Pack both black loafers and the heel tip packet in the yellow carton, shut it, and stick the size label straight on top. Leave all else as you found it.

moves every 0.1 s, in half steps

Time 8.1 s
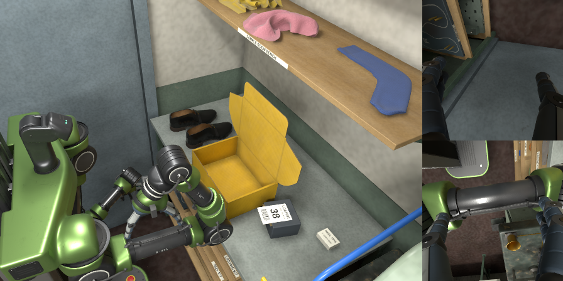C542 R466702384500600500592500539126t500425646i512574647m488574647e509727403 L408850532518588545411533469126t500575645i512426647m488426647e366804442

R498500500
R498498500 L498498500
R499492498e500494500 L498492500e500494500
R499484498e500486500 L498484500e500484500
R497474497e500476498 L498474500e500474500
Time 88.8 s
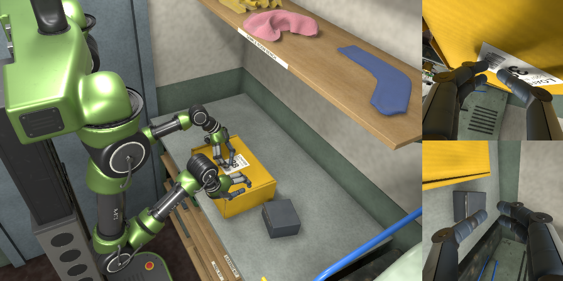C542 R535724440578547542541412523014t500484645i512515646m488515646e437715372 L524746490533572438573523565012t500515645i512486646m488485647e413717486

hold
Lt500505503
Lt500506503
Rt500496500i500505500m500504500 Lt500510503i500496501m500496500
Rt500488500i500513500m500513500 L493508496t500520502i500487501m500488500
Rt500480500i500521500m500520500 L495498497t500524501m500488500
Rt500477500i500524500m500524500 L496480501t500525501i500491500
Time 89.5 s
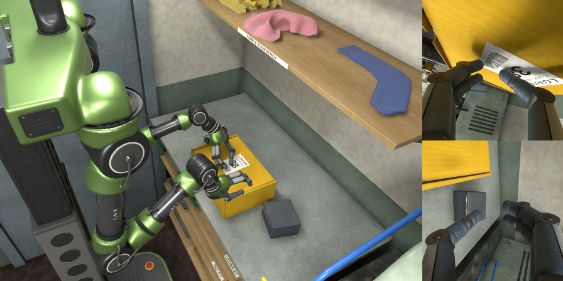C542 R535724439578547542541412523037t500472645i512526647m488526646e436715372 L523745489532572438573523565027t500520645i512476647m488476647e412717486

Ri500517500m500517500 L496460509t500523501
Rt500491500 L491446522t500516500
L480438539t500499500
L468442558t500489500
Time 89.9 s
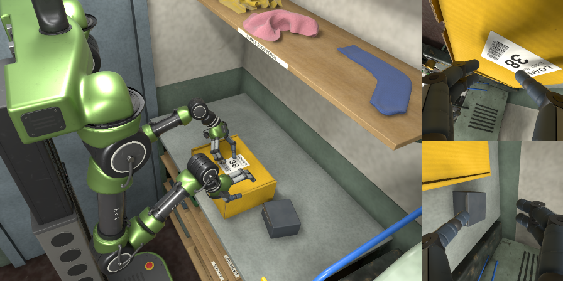C542 R536724440578547542541412523069t500456645i512542647m488542646e437716372 L523738492531572438572524565052t500542646i512472647m488473647e414717487

L457446576t500488500
L452452587
L451454593t500496500
L450456595
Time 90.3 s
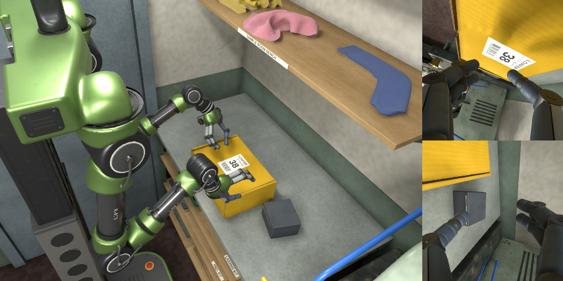C542 R535724440578547542541412523070t500456645i512543647m488543646e436715372 L516730505531572438572524565041t500530646i512472647m488472647e415717489

L450456595
L451458591
L452458587
L460464571
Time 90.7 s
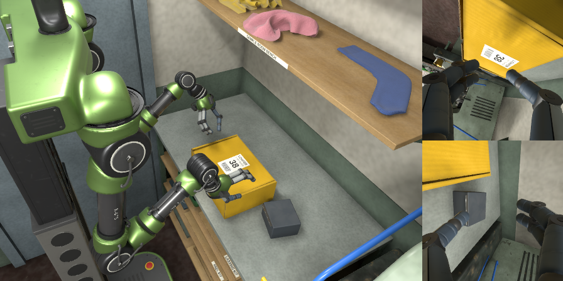C542 R536724440578547542541412523070t500456645i512543647m488543646e436715372 L508723520531572438572524565040t500529646i512472647m488472647e417716494

L471474553
L482484533
hold
hold
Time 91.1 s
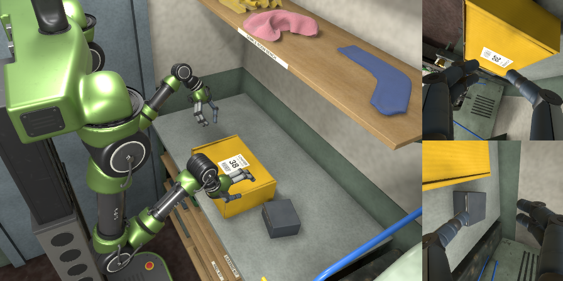C542 R535724440578547542541412523070t500456645i512543647m488543646e436715372 L505720527531572438572524565040t500529646i512472647m488472647e418715498

hold
hold
hold
hold
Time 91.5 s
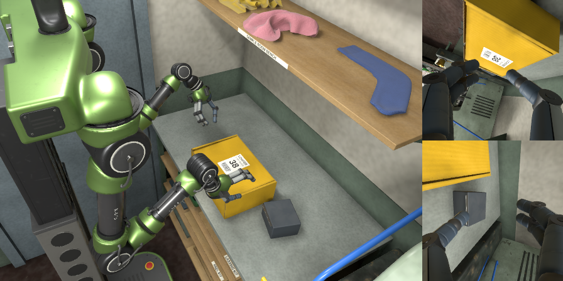C542 R535724440578547542541412523070t500456645i512543647m488543646e436715372 L504720528531572438572524565040t500529646i512472647m488472647e418715498

hold
hold
hold
hold
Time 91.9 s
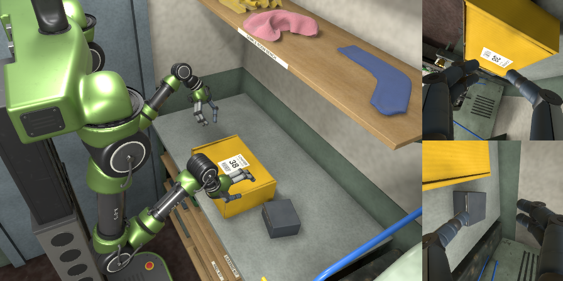C542 R535724440578547542541412523070t500456645i512543647m488543646e436715372 L504720528531572438572524565040t500529646i512472647m488472647e418715498

done
